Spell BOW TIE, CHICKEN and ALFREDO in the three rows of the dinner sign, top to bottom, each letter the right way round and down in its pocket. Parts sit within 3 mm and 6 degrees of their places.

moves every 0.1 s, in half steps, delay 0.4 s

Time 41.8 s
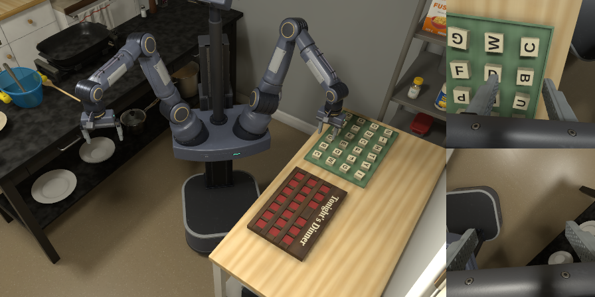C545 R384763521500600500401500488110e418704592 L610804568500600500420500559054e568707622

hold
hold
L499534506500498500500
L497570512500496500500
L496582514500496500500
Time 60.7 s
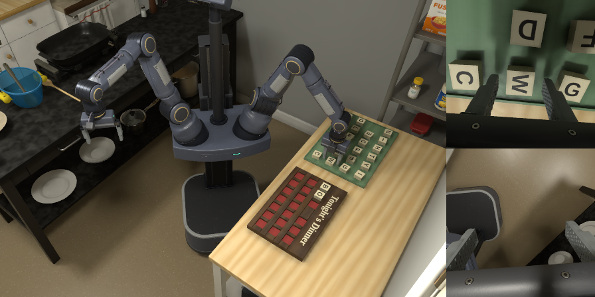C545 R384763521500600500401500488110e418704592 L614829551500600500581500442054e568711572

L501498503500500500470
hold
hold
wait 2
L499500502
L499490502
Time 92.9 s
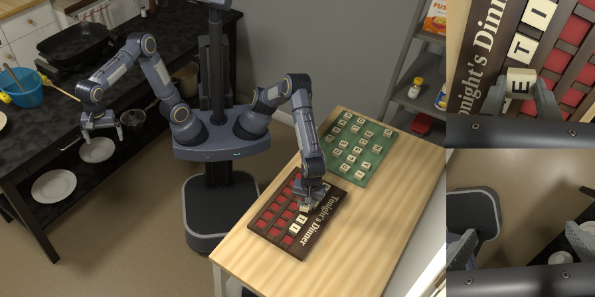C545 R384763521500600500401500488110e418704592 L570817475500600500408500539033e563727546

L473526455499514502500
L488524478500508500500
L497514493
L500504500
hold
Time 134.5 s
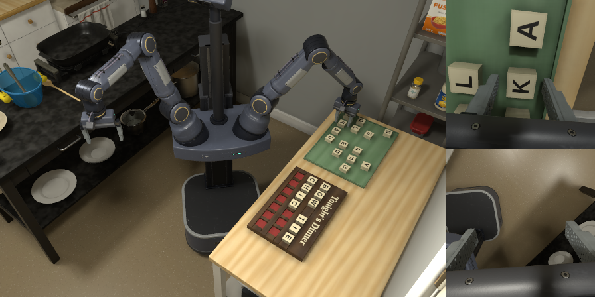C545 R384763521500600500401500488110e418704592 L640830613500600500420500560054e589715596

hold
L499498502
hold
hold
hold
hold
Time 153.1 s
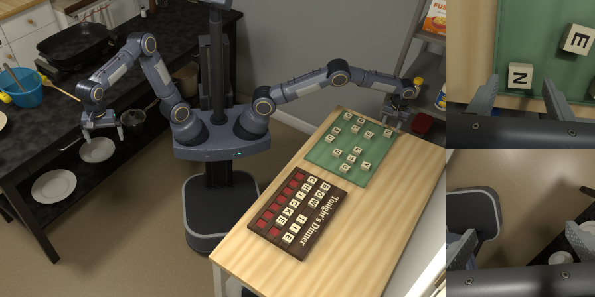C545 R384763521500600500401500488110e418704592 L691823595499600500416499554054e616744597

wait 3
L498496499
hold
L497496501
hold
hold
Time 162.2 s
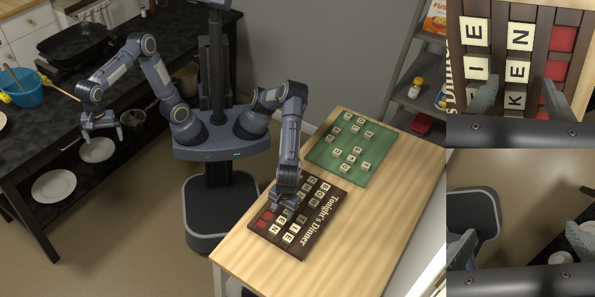C545 R384763521500600500401500488110e418704592 L552818476500600500420500560054e563726546

L571498614
L569498613
L567498612
L567500612
L567500612
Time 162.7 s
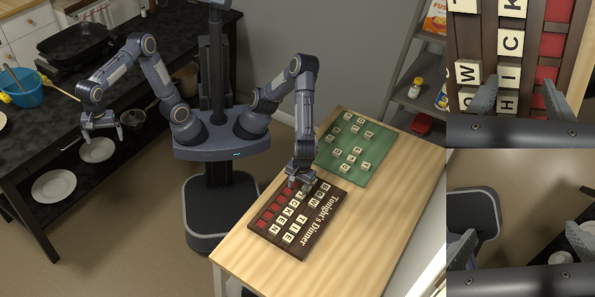C545 R384763521500600500401500488110e418704592 L571818506500600499420500560054e573714570

L570498616
L568498615
L567500612
L567500612
L570498616501500498500
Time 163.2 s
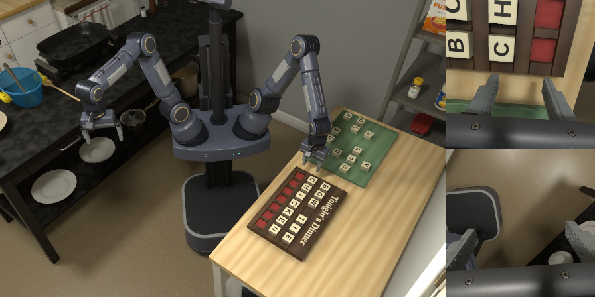C545 R384763521500600500401500488110e418704592 L590818535499600500420500560054e575708593

L571498614
L569498613
L565500608
L563502604
L555510590
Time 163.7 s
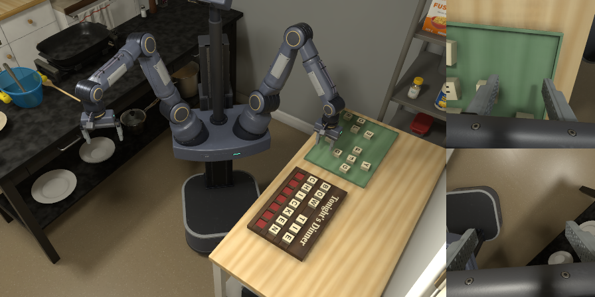C545 R384763521500600500401500488110e418704592 L611818569500600500420500560054e570705608

L545518572
L529524548
L515524526
hold
L501504503
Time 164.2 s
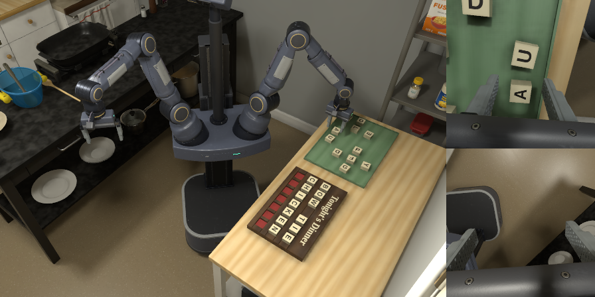C545 R384763522500600500401500488110e418704592 L626819594499600499420500560054e572706606

hold
hold
hold
L500498500
L500508500
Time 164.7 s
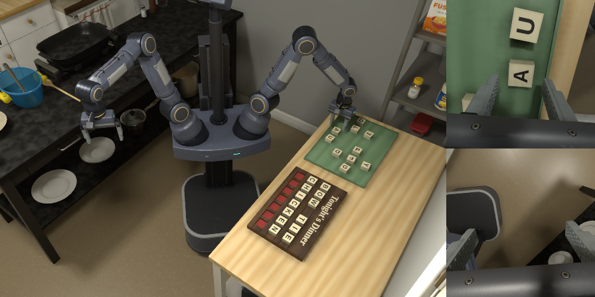C545 R384763521500600500401500488110e418704592 L631824600500600500420500560054e577708602

L498526499
L498534499
L500528500
L499516502
L497506501
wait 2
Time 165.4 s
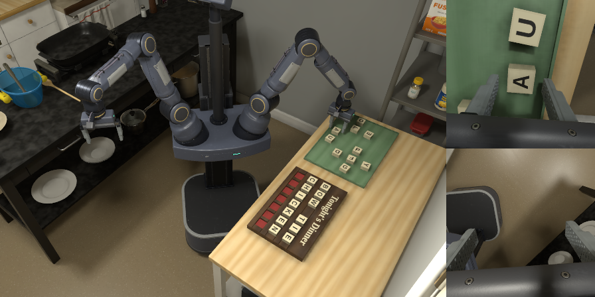C545 R384763521500600500401500488110e418704592 L631828600500600500420500560054e580710599

hold
hold
hold
L498500499
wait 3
L499500502500500500470
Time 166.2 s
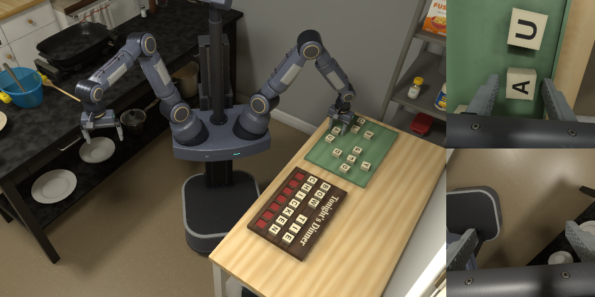C545 R384763521500600500401500488110e418704592 L630830600500600500420500560054e582711598

hold
hold
hold
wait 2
L500488500
L499468502
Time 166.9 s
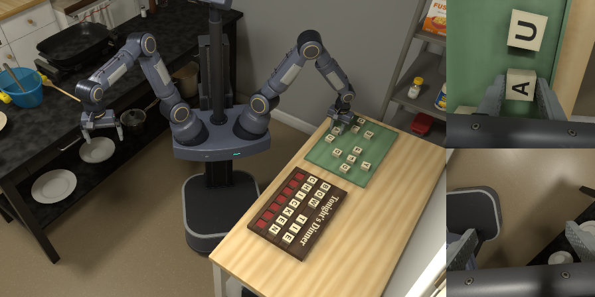C545 R384763521500600500401500488110e418704592 L630831600500600500420500560033e582711598

L490448486
L470434461
L448442432
L432468411
L426492403
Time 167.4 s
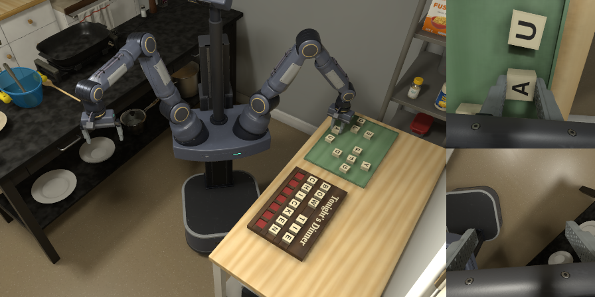C545 R384763521500600500401500488110e418704592 L630828600500600500420500560033e580709600

L422500398
L422500398
L424500399
L421500395
L424500399
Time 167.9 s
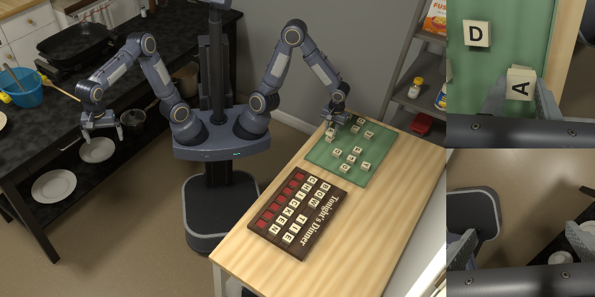C545 R384763522500600500401500488110e418704592 L616817581500600500420500561033e567705611

L425500400
L428500404
L434506412
L444518428
L460524447
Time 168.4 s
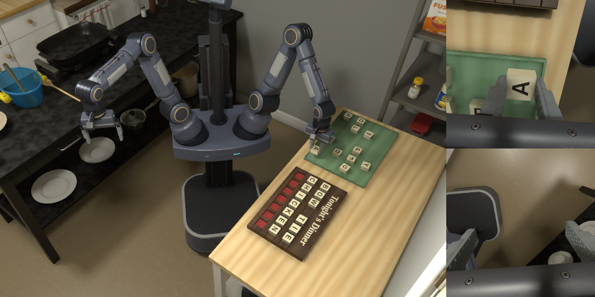C545 R384763521500600500401500488110e418704592 L595817553501600501420500561033e571706606

L478526470
L493520489
hold
L499500502
hold
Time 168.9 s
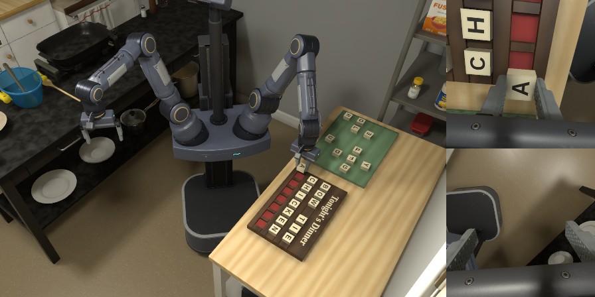C545 R384763521500600500401500488110e418704592 L577821531500600500420500560033e576709587

hold
L499512502
L499522502
L501526503
L501520503
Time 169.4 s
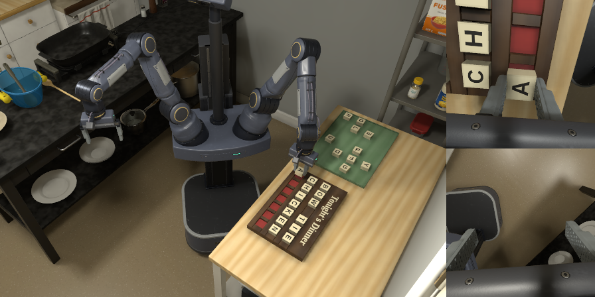C545 R384763521500600500401500488110e418704592 L577823530500600500420500560033e576710586

L501510503
hold
hold
L499500502500500500521
hold
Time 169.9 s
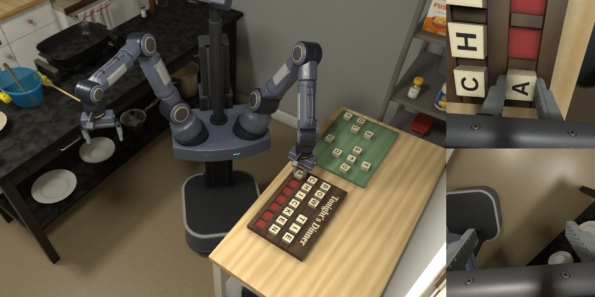C545 R384763521500600500401500488110e418704592 L577828530500600500420500560033e577711582

hold
hold
hold
hold
hold
hold
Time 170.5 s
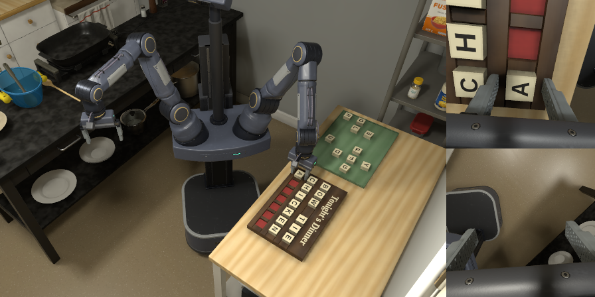C545 R384763521500600500401500488110e418704592 L576828530500600500420500560054e577711582

hold
hold
L502500504
hold
L501498503
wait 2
L502480504
L508460510
L533450534
L561456561
L583472579
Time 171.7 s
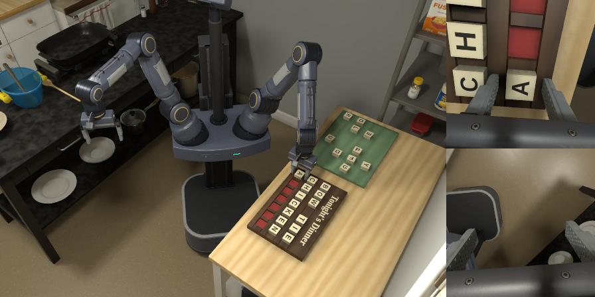C545 R384763521500600500401500488110e418704592 L577828530500600500420500560054e577711582

L587492587
L593500593500502500500
L594500591
L596498592
L591500592
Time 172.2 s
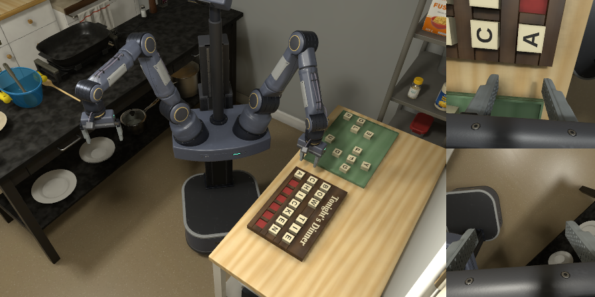C545 R384763522500600500401500488110e418704592 L589818541500600500420500560054e574707598

L593500590
L594500591
L593500590
L593498593
L588500590501502498500
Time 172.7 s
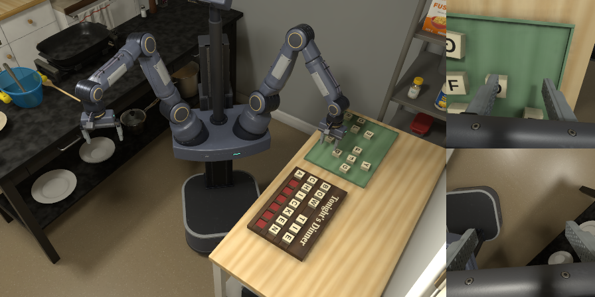C545 R384763521500600500401500488110e418704592 L617818568499600500421500561054e573706604

L586502586
L576510575
L562518559
L540524539
L518522520
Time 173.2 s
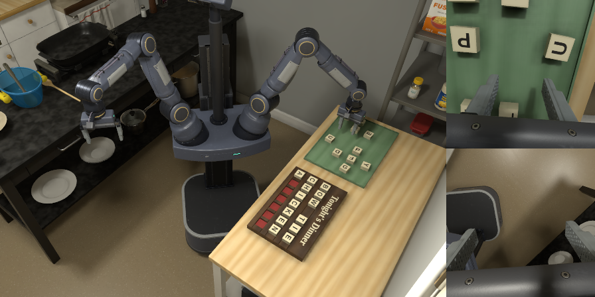C545 R384763521500600500401500488110e418704592 L639818589499600500421500561054e580710600

L505512508
L502504501
hold
hold
hold
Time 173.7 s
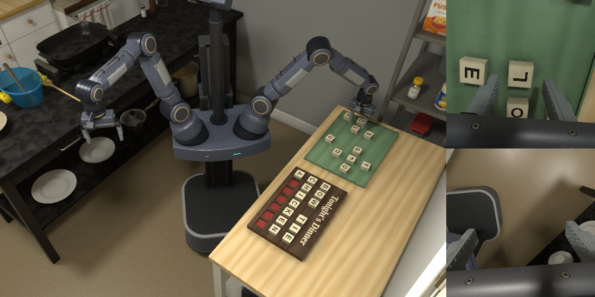C545 R384763521500600500401500488110e418704592 L654823603499600500421500561054e592717596

hold
L497498501
hold
L497498501
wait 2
L500518500
L498536499
L498536499
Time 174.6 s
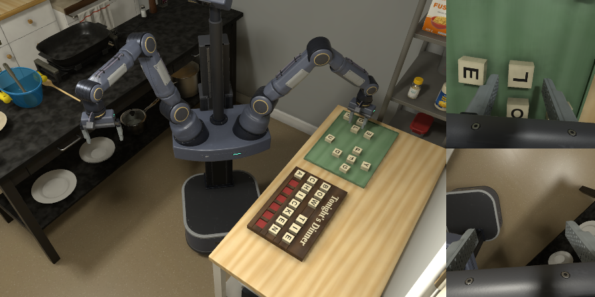C545 R384763521500600500401500488110e418704592 L654824603500600500421500562054e592717596

L499522502
L498510503
hold
hold
hold
